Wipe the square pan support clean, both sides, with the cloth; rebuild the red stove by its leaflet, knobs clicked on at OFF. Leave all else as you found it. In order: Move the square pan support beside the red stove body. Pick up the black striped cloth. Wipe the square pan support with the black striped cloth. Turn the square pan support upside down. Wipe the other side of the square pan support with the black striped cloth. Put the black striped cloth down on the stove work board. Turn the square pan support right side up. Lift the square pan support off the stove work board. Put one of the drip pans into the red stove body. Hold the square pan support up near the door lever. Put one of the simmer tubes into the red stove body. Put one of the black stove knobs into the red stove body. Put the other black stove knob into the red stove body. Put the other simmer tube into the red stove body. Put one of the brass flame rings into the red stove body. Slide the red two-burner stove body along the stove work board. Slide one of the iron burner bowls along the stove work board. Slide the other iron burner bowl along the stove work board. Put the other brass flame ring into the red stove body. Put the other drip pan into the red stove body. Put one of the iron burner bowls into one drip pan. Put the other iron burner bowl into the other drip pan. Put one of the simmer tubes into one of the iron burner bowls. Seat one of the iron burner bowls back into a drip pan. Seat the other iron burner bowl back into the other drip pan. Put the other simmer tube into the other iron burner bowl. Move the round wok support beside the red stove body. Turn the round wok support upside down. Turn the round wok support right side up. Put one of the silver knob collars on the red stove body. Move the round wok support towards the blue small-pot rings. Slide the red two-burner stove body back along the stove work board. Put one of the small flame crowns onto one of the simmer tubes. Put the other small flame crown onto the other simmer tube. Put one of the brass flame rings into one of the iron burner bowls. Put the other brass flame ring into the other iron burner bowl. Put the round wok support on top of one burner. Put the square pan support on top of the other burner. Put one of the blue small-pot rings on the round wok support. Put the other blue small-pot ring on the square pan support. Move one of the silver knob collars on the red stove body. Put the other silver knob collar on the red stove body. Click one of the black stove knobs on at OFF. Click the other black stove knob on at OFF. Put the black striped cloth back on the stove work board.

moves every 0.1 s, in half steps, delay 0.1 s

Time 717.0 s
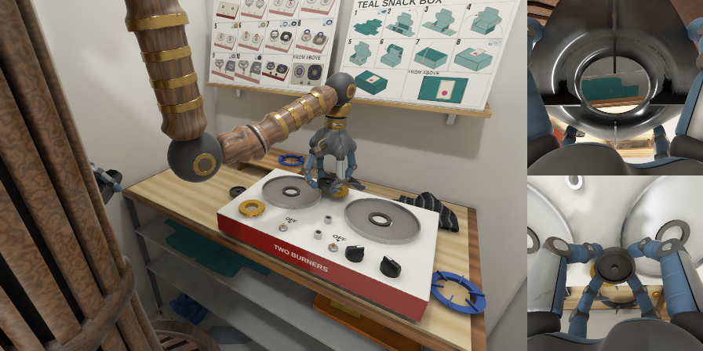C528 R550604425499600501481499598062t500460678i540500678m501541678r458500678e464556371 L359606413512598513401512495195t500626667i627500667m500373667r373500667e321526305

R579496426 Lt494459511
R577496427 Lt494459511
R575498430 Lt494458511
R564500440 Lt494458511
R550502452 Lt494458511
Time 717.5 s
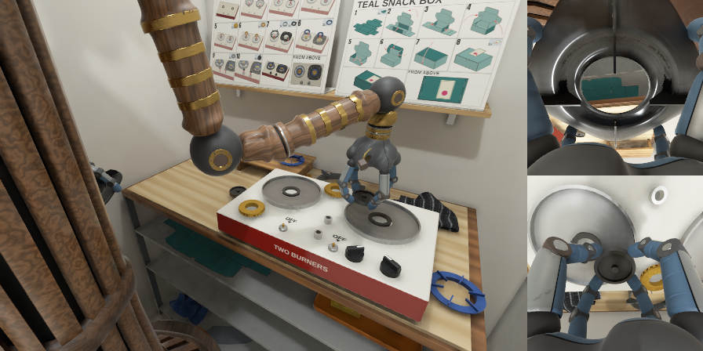C528 R572605405499600501481499598062t500460678i540500678m501541678r458500678e475555376 L359606413512598513401512495195t500626667i627500667m500373667r373500667e321526305

R531504468 Lt494458511
R516504483 Lt494458511
Lt494458511
R499498498 Lt494459511
R497496499499500498500 Lt494459511
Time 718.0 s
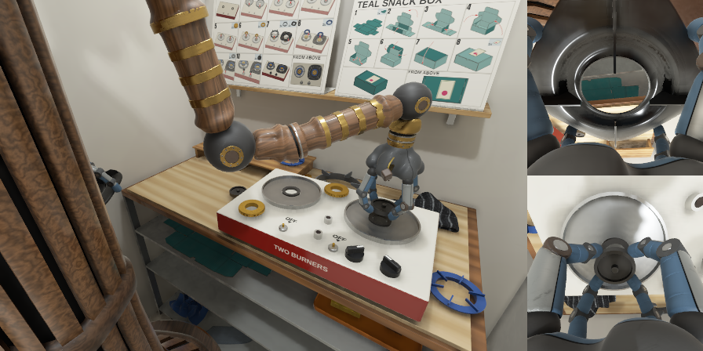C528 R580606397499600500481499598062t500460678i540500678m501541678r458500678e480554377 L359606413512598513401512495195t500626667i627500667m500373667r373500667e321526305

Lt494458511
Lt494458511
Lt494458511
R497498499 Lt494458511
R496500497 Lt494458511
R495504496i480501492m497478491 Lt494458511
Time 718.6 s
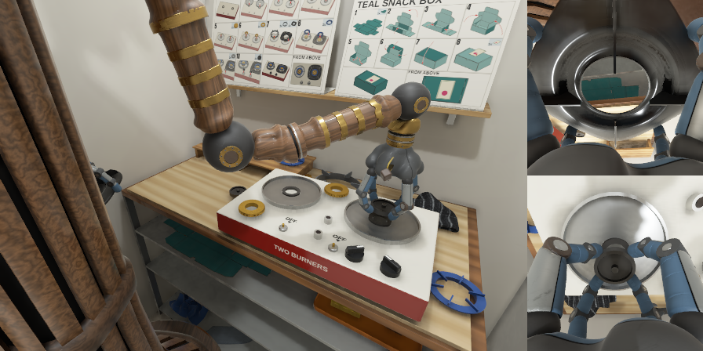C528 R580606397500600500481500598062t500460678i540500678m501541678r458500678e480554377 L359606413512598513401512495195t500626667i627500667m500373667r373500667e321526305

R495510494 Lt494458511
R495514494 Lt494459511
R495518496 Lt494459511
R496516497 Lt494458511
R497514499 Lt494458511
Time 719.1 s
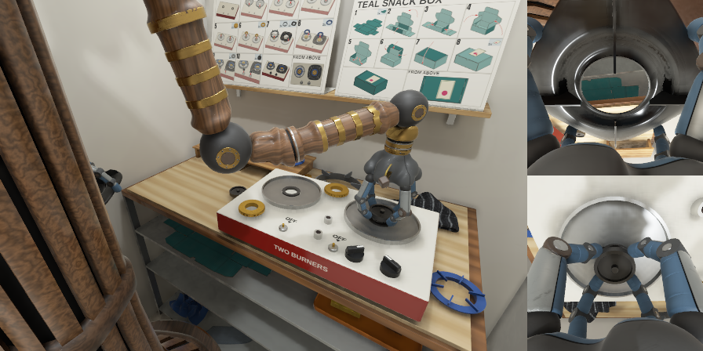C528 R579611396500600500481500598062t500460678i540500678m501541678r458499678e478554376 L359606413512598513401512495195t500626667i627500667m500373667r373500667e321526305

R497508499 Lt494458511
R497504499 Lt494458511
Lt494458511
Lt494458511
Lt494458511
Lt494458511
Lt494459511
R499500498t500508497i489500496m499487495r513501496 Lt494459511
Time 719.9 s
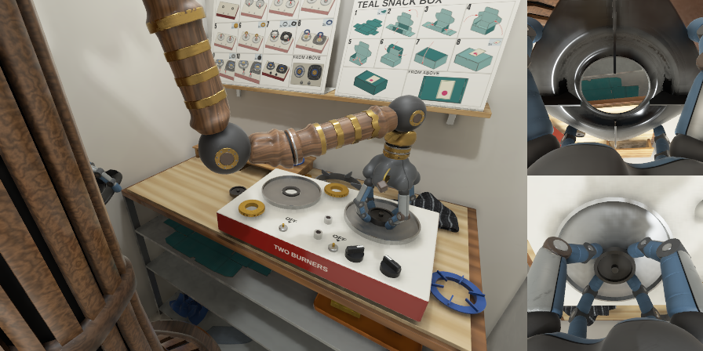C528 R579613396500600500481500598062t500460678i540500678m501541678r458499678e478554376 L359606413512598513401512495195t500626667i627500667m500373667r373500667e321526305

Rt500501500i499500500m500499500r501500500 Lt494458511
Rt500499500i501500500m500501500r499500500 Lt494458511
Rt500498500i501500500m500501500r499500500 Lt494458511
Rt500498500i501500500m500501500r498500500 Lt494458511i433499513
Rt500498500i502500500m500502500r498500500 Lt494458511
Rt500493500i508500500m499507500r493500500 Lt494458511
Rt500491500i509500500r492500500 Lt494458511
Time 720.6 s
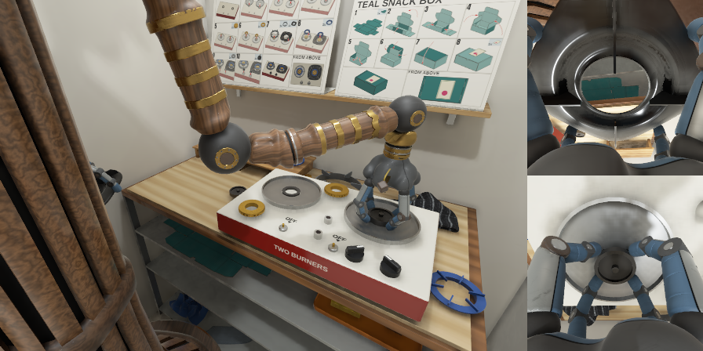C528 R579613396500600500481500598068t500457679i543500679m501544679r456500679e478554376 L359606413512598513401512495195t500626667i627500667m500373667r373500667e321526305

Rt500492500i509500500r492500500 Lt494459511
Rt500495500i506499500m499502500r494500500 Lt494459511
R496494500t500500501i503499500m499500500r498501500 Lt494458511
R496488500t500505499i493500499m499494499r506500499 Lt494458511
R489476505501500497500t500514496i480500495m500482495r520500495 Lt494458511
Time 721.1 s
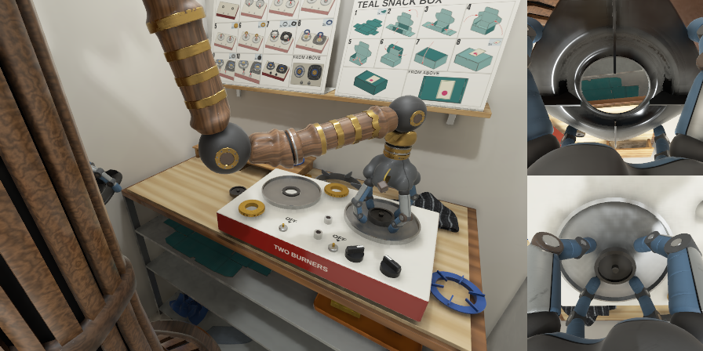C528 R579613396500600500481500598083t500447679i553500679m500550679r447500678e478554376 L359606413512598513401512495195t500626667i627500667m500373667r373500667e321526305

R476462515503500492500t500521492i469500489m500471489r531500489 Lt494458511
R458452524505500488500t500516494i476500491m500477491r524500491 Lt494458511
R437448535507500487500t500501500i498500499m500498499r507500497 Lt494458511
R418452542507500487500t500485506i520500508m500521508r491502503 Lt494458511
R411456550508498485500t500481506i527500509m500528509r481501506 Lt494458511
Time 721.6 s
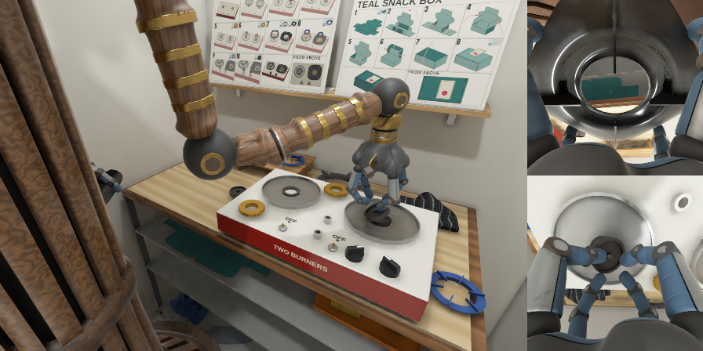C528 R572603401508600503481499598037t500468673i524500670m500524670r468499673e468556371 L359606413512598513401512495195t500626667i627500667m500373667r373500667e321526305

R411462554509498487500 Lt494458511
R412474556508500494500i510500502 Lt494458511
R410486557507500501500e450498472 Lt494458511
R407494559506498504500 Lt494458511
R407498559505498504500 Lt494458511
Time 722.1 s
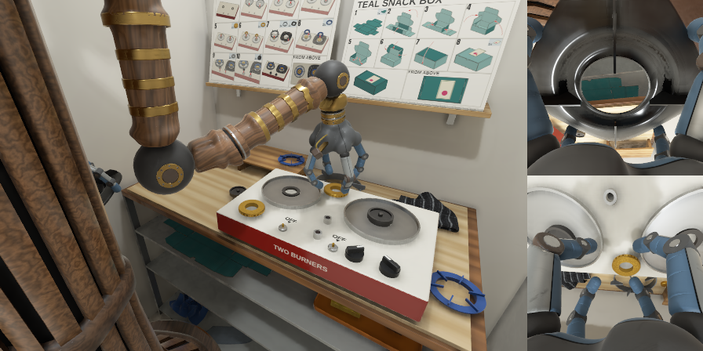C528 R548594416518598509481494598083t500449679i551500679m500551679r449500678e450557360 L359606413512598513401512495195t500626667i627500667m500373667r373500667e321526305

R406500562505498506500 Lt494459511
R407500559505500506500 Lt494459511
R407500559505500506500 Lt494458511
R407500559505498506500 Lt494458511
R407500559505498506500 Lt494458511
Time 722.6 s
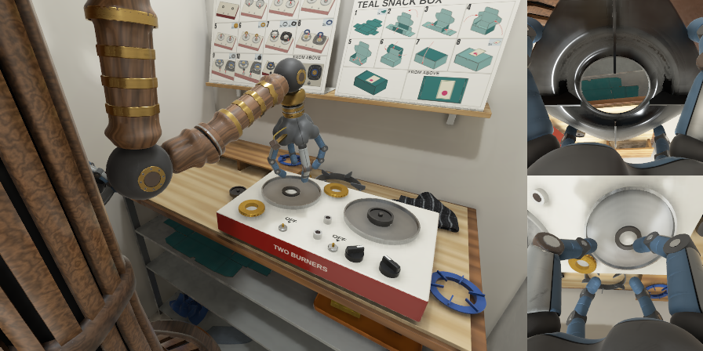C528 R523594433514598514481489598083t500449679i551500679m500551679r449500678e442555353 L359606413512598513401512495195t500626667i627500667m500373667r373500667e321526305

R408502558505498506500 Lt494458511
R410506557505498506500 Lt494458511
R414516555501500506500e493500504 Lt494458511
R421532552496500506500 Lt494458511
R428548548495498507500 Lt494458511
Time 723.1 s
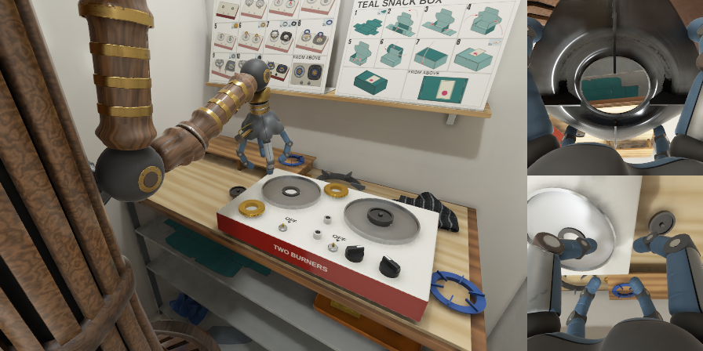C528 R498596449510598516480486597083t500449679i551500679m500551679r449500678e440555351 L359606413512598513401512495195t500626667i627500667m500373667r373500667e321526305

R433564545490498507500 L500498500t494458511
R440576542487500509500 Lt494458511
R443580538487500509500 Lt494458511
R448574535488500506500 Lt494458511
R460564527491500505500 Lt494458511
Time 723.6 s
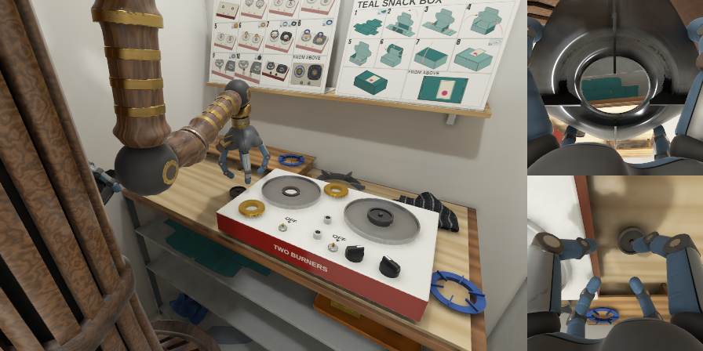C528 R480614461503600506481495598083t500449679i551500679m500552679r449500678e445556359 L359607413512598513401512495195t500626667i627500667m500373667r373500667e321526305

R472550516494500505500 Lt494458511
R484532508 Lt494458511
R493516504 Lt494458511
Lt494458511
Lt494458511
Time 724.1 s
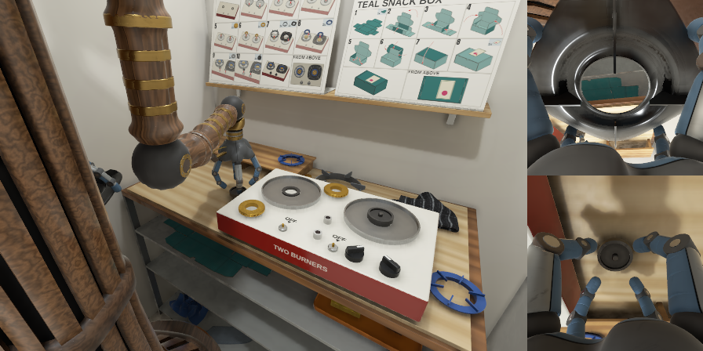C528 R473626465501600500481500598083t500449679i551500679m500552679r449500678e449557364 L359607413512598513401512495195t500626667i627500667m500373667r373500667e321526305

Lt494458511
Lt494459511m501566512
Lt494459511
Lt494458511
Lt494458511r563499512
Lt494458511
Lt494458511r562499512
Lt494458511
Lt494459511
Lt494459511r563499512
R502504499 Lt494458511
R501510497498498501500 Lt494458511r562499512
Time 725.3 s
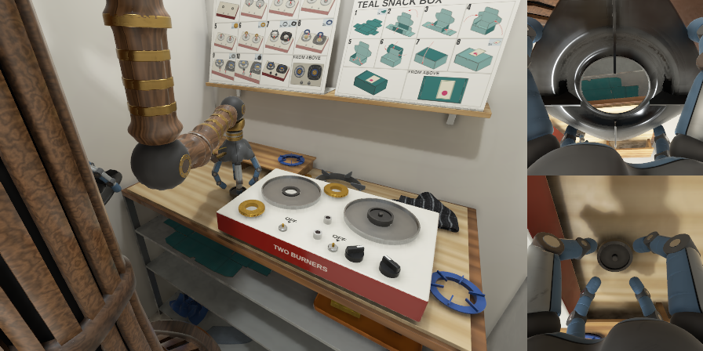C528 R473626465500600500481500598083t500449679i551500679m500552679r449500678e449557364 L359607413512598513401512495195t500626667i627500667m500373667r373500667e321526305

R501516497 Lt494458511
R499522498 Lt494458511
R499526498 Lt494458511r563499512
R499524498 Lt494459511
R502518499 Lt494459511r562499512
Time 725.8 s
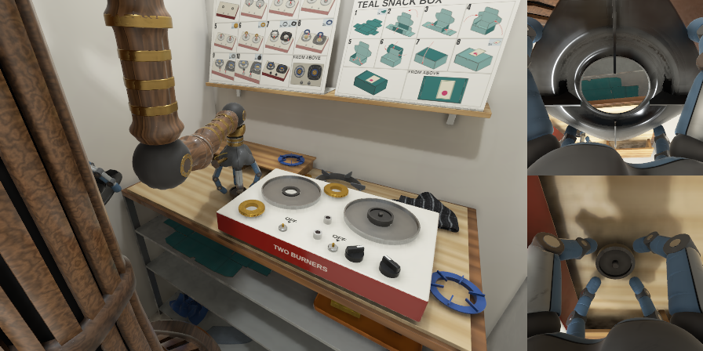C528 R473632465500600499480501598083t500449679i551500679m500552679r449500678e449557364 L359607413512598513401512495195t500626667i627500667m500373667r373500667e321526305

R501512497 Lt494458511
R499504498 Lt494458511
Lt494458511r563499512
Rt500502500i498500500m500498500r501500500 Lt494458511
Rt500504500i495500500m500496500r504500500 Lt494458511r562499512
Rt500504500m500496500 Lt494458511
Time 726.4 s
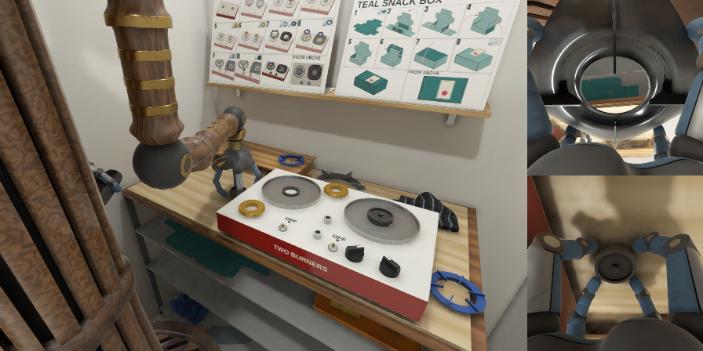C528 R473634465500600500480500598081t500450679i550500679m500551679r449500678e449557364 L359607413512598513401512495195t500626667i627500667m500373667r373500667e321526305

Rt500504500i495500500m500496500r504500500 Lt494459511
Rt500504500i495500500m500496500r504500500 Lt494459511r563499512
Rt500504500i495500500m500496500r504500500 Lt494458511
Rt500504500i495500500m500496500r504500500 Lt494458511r562499512
Rt500504500i495500500m500496500r504500500 Lt494458511
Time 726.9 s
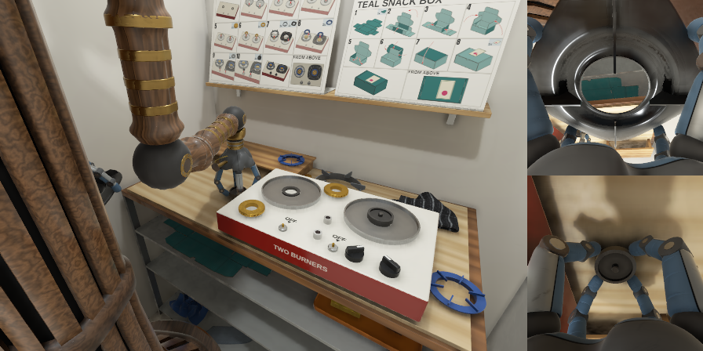C528 R473634465500600500480500598068t500456678i543500679m500544678r456500678e449557364 L359607413512598513401512495195t500626667i627500667m500373667r373500667e321526305

Rt500504500i501500500m500496500r504500500 Lt494458511
Rt500499500m500496500r504500500 Lt494458511r563499512
Rt500504498i491500497m500493498r506500498 Lt494458511
Rt500510496i482500494m500485494r514500494 Lt494459511r562499512
Rt500516494i476500490m500479491r521500491 Lt494459511
Ri478500491 Lt494458511
Lt494458511r563499512
R500492500 Lt494458511
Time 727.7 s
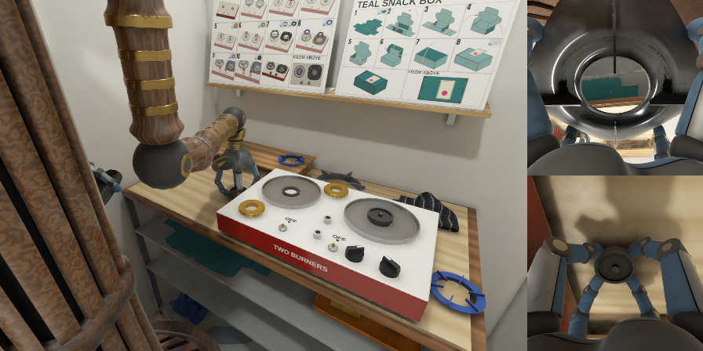C528 R473634465500600500480500598061t500460678i540500678m500540678r460500678e449557364 L359607413512598513401512495195t500626667i627500667m500373667r373500667e321526305

R499482498 Lt494458511r562499512
R499468498 Lt494458511
R501456497 Lt494458511
R502440499 Lt494459511r563499512
R501430497 Lt494459511
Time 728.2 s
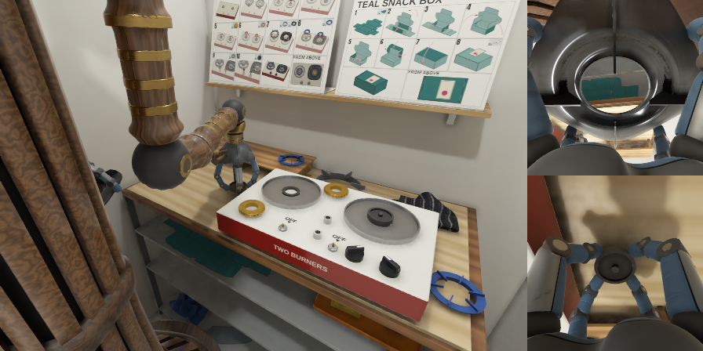C528 R473627465500600500480500598061t500460678i540500678m500540678r460500678e449557364 L359607413512598513401512495195t500626667i627500667m500373667r373500667e321526305

R503430496 Lt494458511r562499512
R508434494 Lt494458511
R520444487 Lt494458511
R536456475 Lt494458511i434500513r563499512
R555470463 Lt494458511
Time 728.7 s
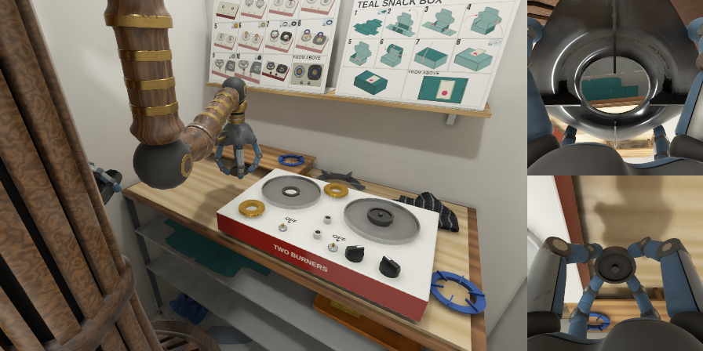C528 R477610463500600500480500598061t500460678i540500678m500540678r460500678e450557364 L359607413512598513401513495195t500626667i627500667m500373667r373500667e321526305

R570480453 Lt494458511
R581486447 Lt494458511
R584490446 Lt494458511
R584492444i479498492r520501492 Lt494458511
R585492443499500498500 Lt494458511
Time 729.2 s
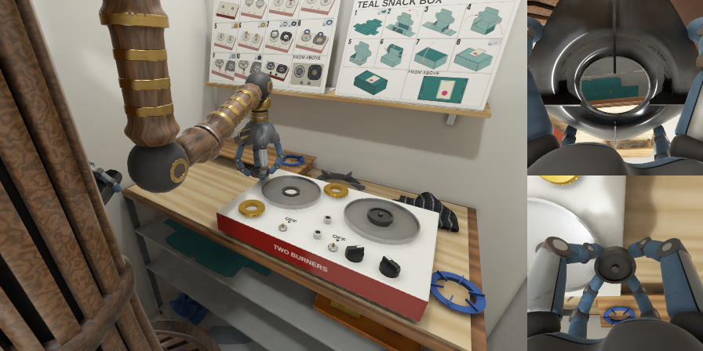C528 R497606450499600500480500598061t500460678i540500678m500540678r460500678e448557361 L359607413512598513401513495195t500626667i627500667m500373667r373500667e321526305

R584494446 Lt494458511
R579494448e502502508 Lt494458511
R566498457 Lt494458511
R551500467 Lt494458511
R532502479 Lt494458511i434499513
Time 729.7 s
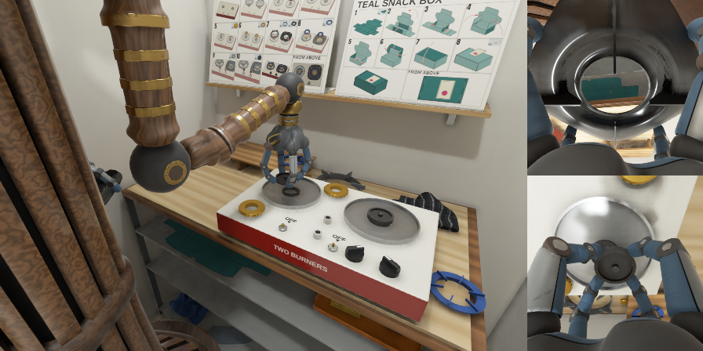C528 R518605437499600500480500598061t500460678i540500678m500540678r460500678e449557362 L359607413512598513401512495195t500626667i627500667m500373667r373500667e321526305

R516504487 Lt494458511
R506502495 Lt494459511
Lt494459511m500566513
Lt494458511
Lt494458511
Lt494458511r562500512
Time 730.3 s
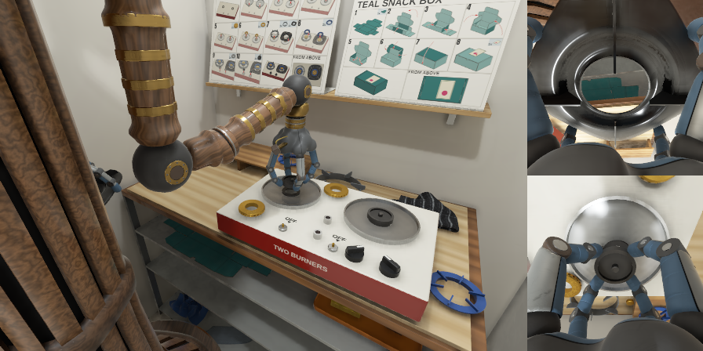C528 R521606434500600500480500598061t500460678i540500678m500540678r460500678e450557362 L359607413512598513401512495195t500626667i627500667m500373668r373500667e321526305

Lt494459511
R497498499 Lt494459511
Lt494458511
Rm499480492r520500492 Lt494458511r562499512
R497496499 Lt494458511
Lt494458511
Lt494458511
R499500498 Lt494458511
R499504498 Lt494458511
R498510496 Lt494458511
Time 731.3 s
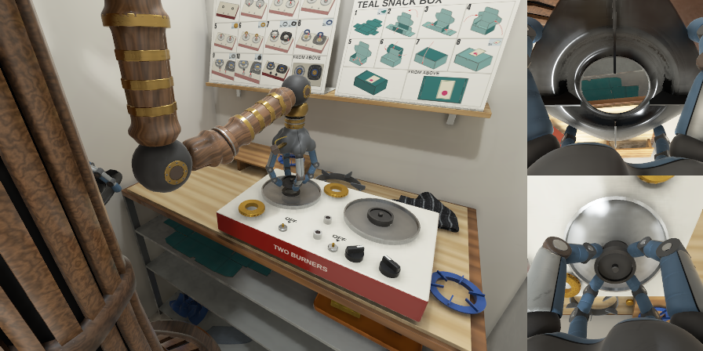C528 R521607434500600500480500598061t500460678i540500678m500540678r460500678e450557362 L359607413512598513401512495195t500626667i627500667m500373668r373500667e321526305

R496518497 Lt494458511
R497522499502500499500 Lt494458511
R500520500 Lt494458511
R499516498 Lt494458511
R499508498 Lt494458511
